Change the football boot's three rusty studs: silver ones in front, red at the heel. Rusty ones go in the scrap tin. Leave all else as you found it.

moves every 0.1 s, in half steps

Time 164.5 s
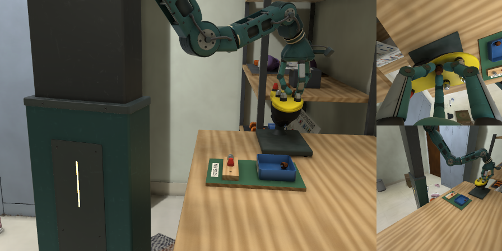C514 R584550552504600502416505446019t500483653i516509652m485509653e507510518

R500502500498490499500t500506500i496498500m505497500
R500502500496452498500t500501499i496498500m501500499
R499502497496412500500i496498500
R499502497496388500500t500504498i498499499m504498498
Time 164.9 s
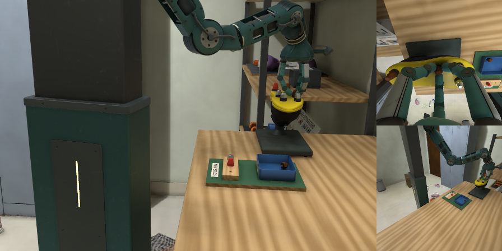C514 R583550552504600501444503417015t500483653i513507653m486508653e509509516

R501500498496384498500t500509497i494497496m509495496
R500500500496384498500t500514494i490494493m514492493
R500500500495382497500t500514494i488493493m515491492
R501498498495382497500
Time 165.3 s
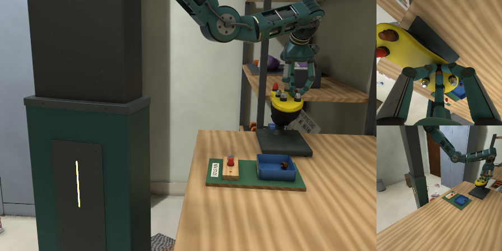C514 R583550552505600501523500403012t500486653i512507652m488507652e520501516

R501498498496384498500i488493493
R501498498496388500500m513492493
R501498498495394497500
R501498498496428498500
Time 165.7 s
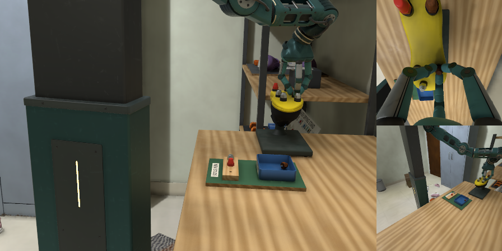C514 R584550552505600502584497445012t500486653i512507652m488507652e532484521

R499498497498468499500
Rt500509496i492495495m510493495
Rt500510495i491494494m510493494
Rt500509496i491494495m509494495
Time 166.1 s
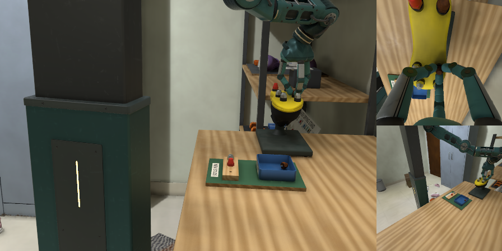C514 R583550552504600502587497452012t500486653i513507652m488507652e534480522

Rt500504498i496497498m504497498
R501498498500504500500t500499500i499500500m499500500
Rt500499500i501500500m499501500
R501498498500508500500t500498500i501501500m498501500
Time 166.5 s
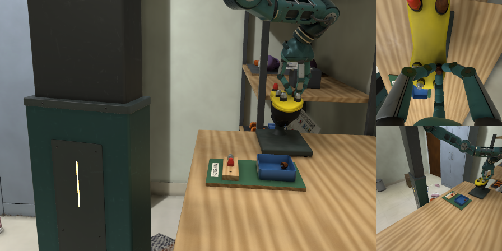C514 R584550552504600502587498450015t500484653i514508653m486508653e535480522

R501500498500538500500t500498500i502501500m498501500
R501500498502578501500t500497500i503502500m496502500
R498500499504606500500t500497499
R497500501506614501500i501501500
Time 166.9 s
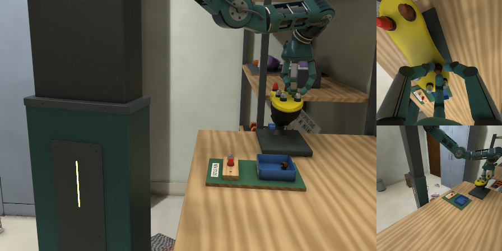C514 R584550552505600501547499412022t500480653i516510653m483510653e528492518

R497500501506616501500t500499499
R500500500505616503500
R497500501505616503500
R497500501506616501500t500501500i501500500
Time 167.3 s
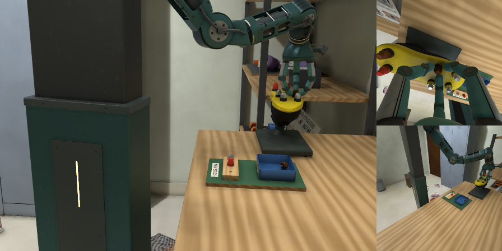C514 R584550552504600501467503405023t500479652i516510653m483510653e515505515

R497500501506616501500
R499500502505614503500
R500498504504584500500
R501500503501540498500
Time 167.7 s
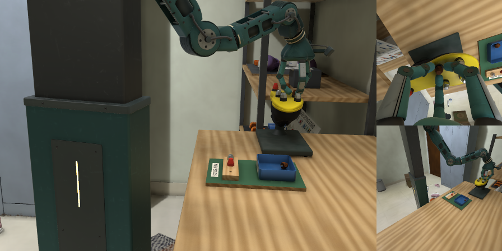C514 R584549552505600502416505447023t500480652i517510653m483510653e507510517

R500502500500510500500
R500500500
hold
Ri499499500m501499500
R500500500500498500500t500504500i496497500m505497500
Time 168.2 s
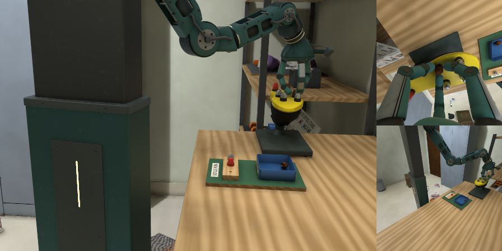C514 R584549552505600502415505448023t500480652i517510653m483510653e507510518

hold
R500502500500496500500t500504500i495497500m505497500
R498502499498494499500t500504500i495497499m501500499
R498502499497464501500t500504500i498499500
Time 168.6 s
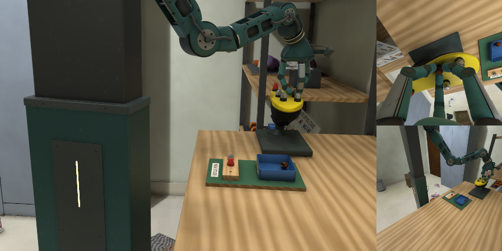C514 R584550552505600502416505445015t500484652i513507653m486508653e507510517

R498502499496422500500t500502499i496498498m506497497
R500502500496394500500t500506496i492495495m511494495
R498502499496386498500t500508495i489494493m513492493
R501500498496382498500t500510495i488493493m513492493
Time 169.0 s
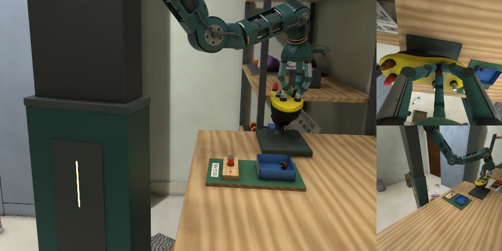C514 R583550552504600501466503406012t500484652i512507652m487507652e513506515

R501500498495382497500t500511495i487493493m513492493
R500498500495384497500
R500498500495384497500m513492493
R501498498496386500500
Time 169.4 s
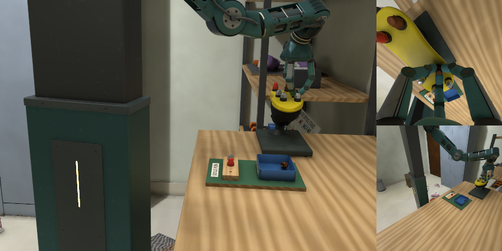C514 R584550552505600502546499411012t500485652i512507652m488507652e525495517

R501498498494388499500
R498498499496416498500
R498498499498458499500
Rt500509496i489493494m511493495
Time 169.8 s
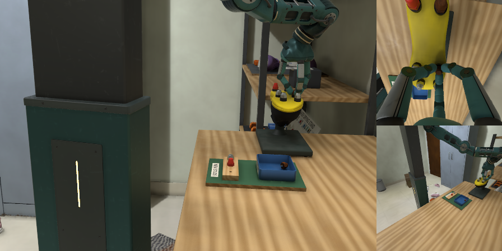C514 R584550552505600502587497451012t500485652i512507652m488507652e534481522

Rt500507497i491494495m509494496
Rt500508496i490494494m510494495
Rt500504498i495497497m505497497
R499500497500502500500t500500499i499500500m500500499
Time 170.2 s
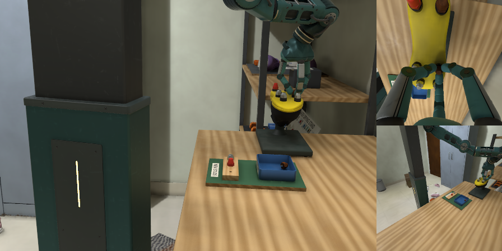C514 R584550552504600502587497451013t500485652i512507653m487507653e534480523

R499498497500504500500t500499500i501500500m499501500
R499498497500504500500t500499500i501501500m499501500
R501498498502532501500t500498500i501501499m498501500
R501500498502574501500t500497500i502501499m497502500
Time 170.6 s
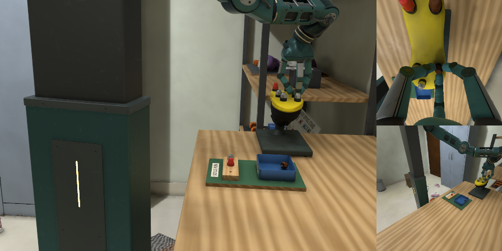C514 R584549552504600502578498438017t500482652i514508652m486508653e533482522

R498500499504604500500t500497500
R497500501506614501500
R497500501506616501500
R499500502505618503500i501501500
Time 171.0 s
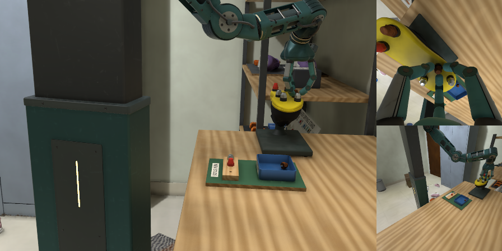C514 R584549552505600501510501401022t500480652i516509652m484510653e521499516

R499500502505616503500t500501500i502501500m499501500
R499500502506616501500
R497500501506616501500
R497500501506616501500
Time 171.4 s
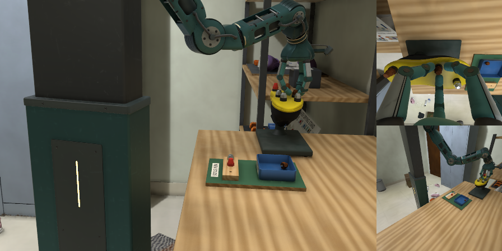C514 R584549552504600502434504425023t500481652i517510652m483510653e510508516

R499498502504586500500t500499500
R501498503503542499500
R500500500500512500500
hold
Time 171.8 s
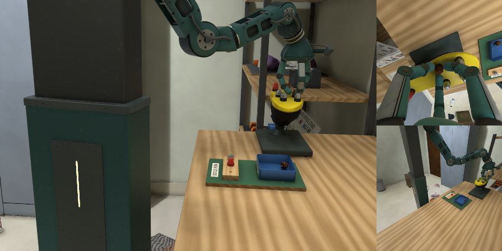C514 R584549552505600502415505448024t500480652i517510652m483510653e507510517

Rm501500500
Rt500504500i496498500m505497500
R500502500500498500500
R500502500499496502500t500504500i496498500m505497500
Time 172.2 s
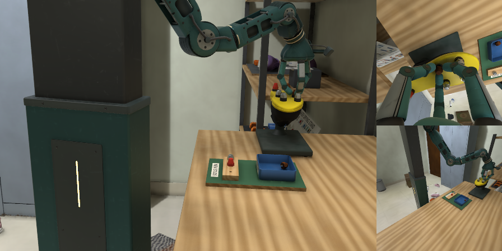C514 R583550552505600502415505447017t500483652i515508652m486508653e507510518

R500502500499496502500t500504500i496498500m501499499
R500502500498468499500t500504500i496498500
R500502500496426498500t500499500i496498500m500500499
R499502497496396498500t500503499i496498498m506497498
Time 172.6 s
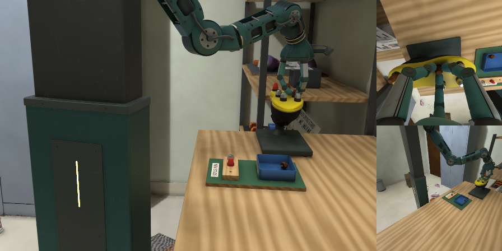C514 R583550552505600501438504422015t500483653i512507653m485508653e509509517

R499500497496384500500t500507496i492495495m511494495
R500500500496384498500t500512494i488493492m515491492
R502500501495384497500t500513494
R500498500495384497500m513492493
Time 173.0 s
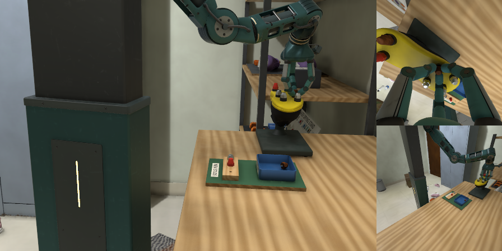C514 R584550552505600501514501401012t500484652i511507652m488507652e519502516

R500498500495382497500m512492493
R500498500496386500500t500511495i488493493
R500498500496390500500
R498498499496412498500
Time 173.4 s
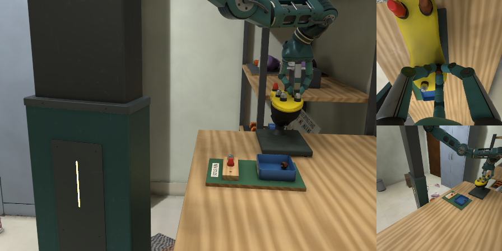C514 R584550552504600502580498440012t500485652i512507652m488507652e531486520

R498498499498452499500
hold
hold
R498498499500500500500
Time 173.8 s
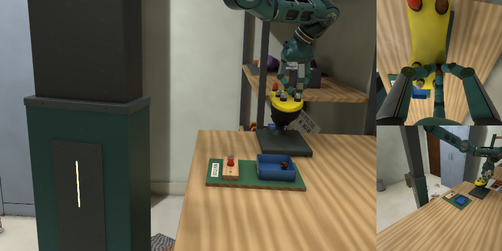C514 R584550552504600502587497451012t500485652i512507652m488507652e534480523

Ri488492493m511492494
Ri488492493m511492494
Rt500506497i493495496m506495497
R498498499500502500500t500501500i499500500m501499500
R498498499500504500500t500499500i501500500m499500500
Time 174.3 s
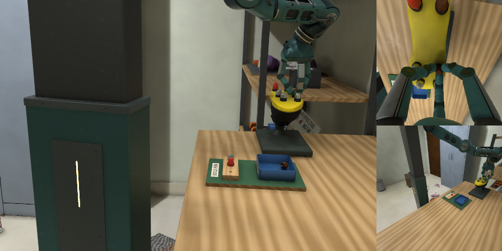C514 R584550552504600502587497451014t500484653i513507653m487507653e535479523

Rt500498500i501501500m499501500
R499500497500524500500t500498499i501501499m498501499
R501500498503566499500t500497499i502501499m498501499
R500500500504600500500t500498500m498501500
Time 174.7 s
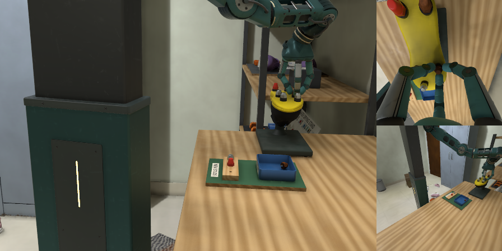C514 R584550552505600501568498427018t500481652i515508652m486508652e531486520

R498498499506614501500m498501500
R497498501505616503500i502501500m498501500
R497500501505618503500
R499500502505616503500
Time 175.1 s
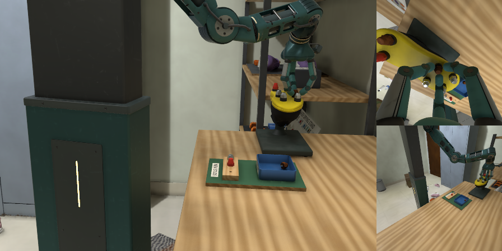C514 R584549552504600501493501400022t500480652i516509652m484509652e519501516

R497500501506616501500
R497500501506616501500
R498500499506616501500
R501500503504596500500m499500500
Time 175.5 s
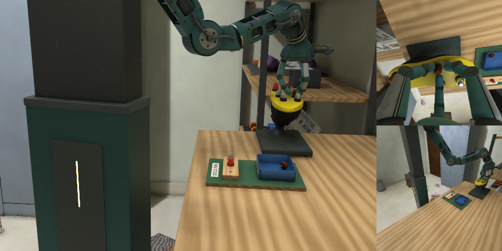C514 R583549552504600502423505436022t500480652i517510652m483510652e509509516

R501500503503552499500
R499500502500516500500
R500500500
hold
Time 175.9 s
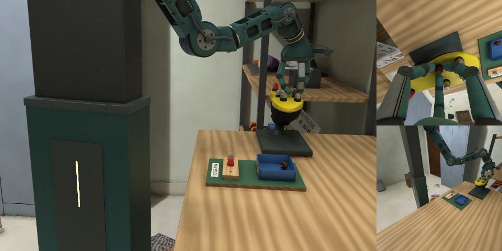C514 R584549552505600502415505447023t500480652i517510652m483510652e507510518

Rt500505500i497498500m503498500
R500500500500498500500
Rt500505500i497498500
R500502500500496500500t500505500i496498500m504498500
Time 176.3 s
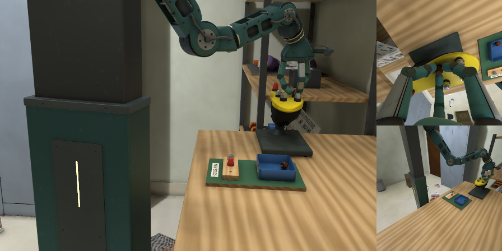C514 R584549552505600502416505447016t500485653i514508652m485509652e507510518

R498502499499476502500t500499500m499500500
R498502499496434500500i496498500
R498502499494400499500t500505498i496498498m505497498
R500500500496386498500t500511495i492495495m510494495
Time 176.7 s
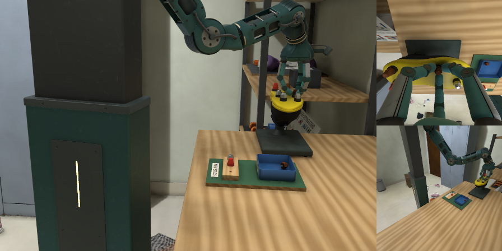C514 R583550552504600501451503413015t500484653i512507653m486508652e510508516

R500500500496384498500t500515493i489493492m514492492
R500500500496384498500i489493493m512493493
R500498500496384498500t500513494m512493494
R499498497496382498500i489493494
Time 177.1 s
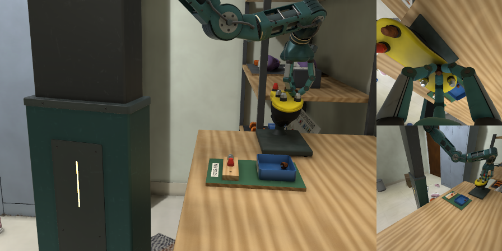C514 R584550552505600502530500405012t500485652i512507652m487507651e521499516

R499498497495384497500i489493493m511493494
R501498498495386497500
R501498498494404499500
R499498497496446500500
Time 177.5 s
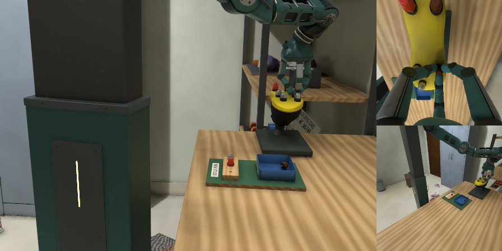C514 R583550552504600502586497449012t500486652i512507652m487507652e533482522

R499498497498482499500i489492493m511493494
Rt500511495i490492494m509493495
Ri488492493m511493494
Rt500507497i493495496m506495497
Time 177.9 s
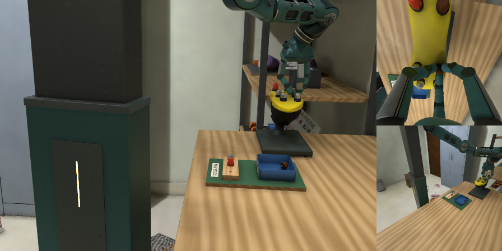C514 R583550552504600502587497451012t500486652i513507652m487507651e534480523

R501498498500502500500t500501499i499499499m501499499
R501498498500504500500t500499500i501500500m499500500
Rt500498500i501501500m499501500
R501498498500522500500t500498500i501501500m498501500
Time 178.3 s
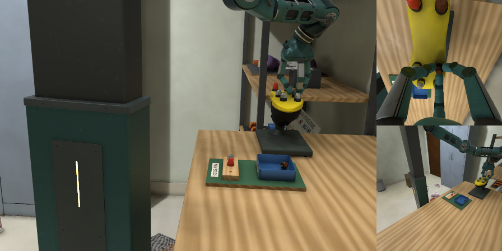C514 R584549552504600502586497449016t500483653i514508652m486508652e534480522

R501498498502562501500t500498500i502501500m497501500
R499500497504598502500m498501500
R498502499506612501500t500499499
R497500501506616501500
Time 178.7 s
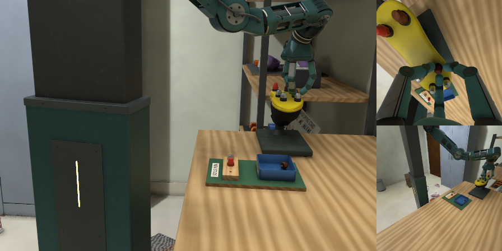C514 R584549552505600502536500407021t500481653i516509652m484509652e526494517

R497500501505618503500
R497500501505616503500
R499500502506614501500
R499500502504616500500t500499500i501500500
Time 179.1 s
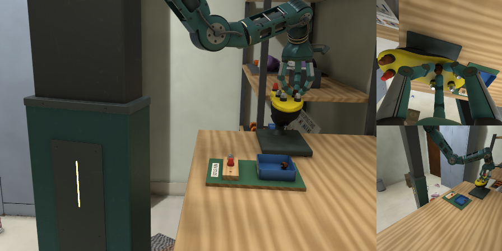C514 R584549552504600502456503410021t500481652i516509652m484509652e513506515

R499500502505616503500m499501501
R499500502506600501500i501501500
R499500502503558499500
hold
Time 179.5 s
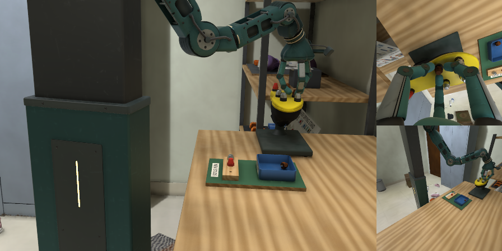C514 R583549552505600502415505448023t500480652i517510652m483510653e507510517

hold
hold
Rt500503501i496498500m504497500
R500500500500498500500t500504501m505497500
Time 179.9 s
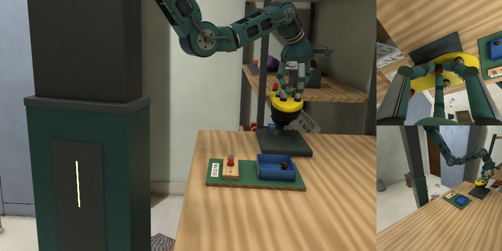C514 R583549552505600502415505447020t500481653i516509653m485509653e507510518

R500500500500496500500t500504500i496498500
R500500500500488500500t500506500i495497500m501499500
R501502498497452501500t500504500
R501502498496412500500t500502499i498499499m503498498
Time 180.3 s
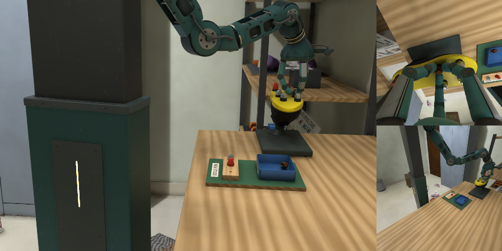C514 R583549552504600501429504430015t500484654i513507653m485508654e508510517

R501502498496390500500t500505497i494496496m509495496
R500502500496384498500t500510494i489494493m514492492
R500500500496382498500t500512494i487493492m516491491
R501500498496382498500
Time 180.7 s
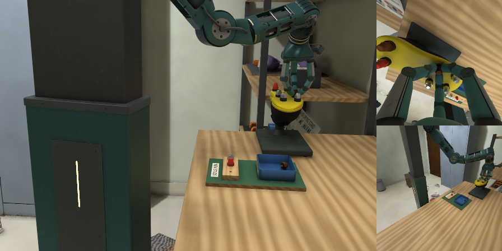C514 R584550552504600502502501400012t500485652i512507652m487507652e517503515

R501498498495384497500
R501498498495384497500m514492492
R501498498495386497500
R501498498496392500500
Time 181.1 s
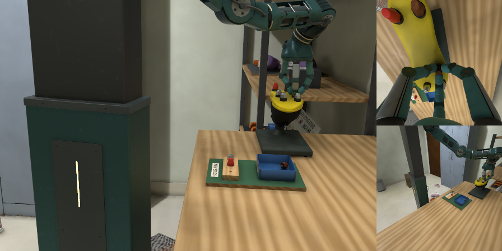C514 R584550552505600502574498433012t500485652i512507652m488507652e529489519

R499498497496428500500
hold
R499498497498494499500
hold
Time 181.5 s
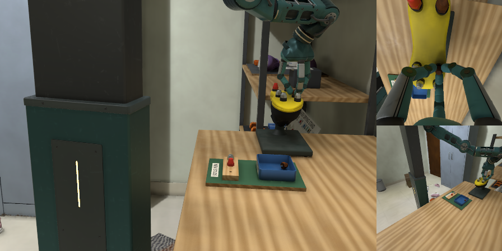C514 R584550552504600502587497451012t500485652i512507652m488507652e534480522

hold
R499498497500502500500t500509496i490494494m511493494
R499498497500504500500t500503498i496498498m504497498
R499498497500506500500t500499500i501500500m499500500
R499498497500512500500t500499500m499501500
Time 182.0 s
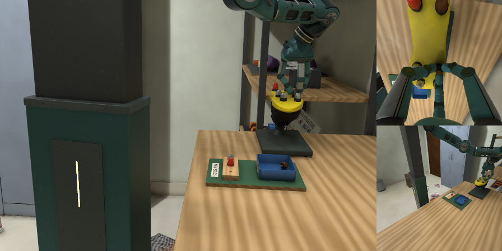C514 R584549552504600502587497450014t500484652i513507652m487507653e534480522

R501498498502548501500t500498500i501501500m498501500
R501500498504590500500t500498500i501501500m498501500
R498500499504612500500t500497500i503502500m497502500
R497500501505616503500i502501500
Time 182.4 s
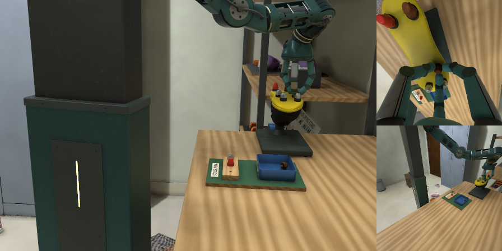C514 R584549552505600501550499414019t500481653i515508652m485509653e526493518

R499500502505616503500t500499499
R498502499505616503500i501501500
R497500501506616501500
R497500501506616501500
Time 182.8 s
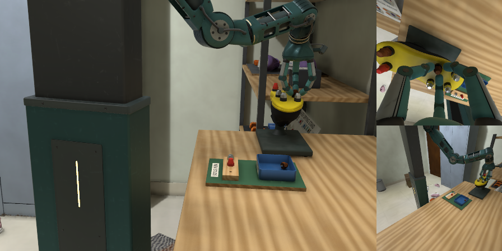C514 R584549552504600501471503404022t500480652i516509652m483510653e514505515

R497500501505616503500i501501500m499500500
R499500502504608502500t500500501
R501498503503570499500
R501500503501530498500
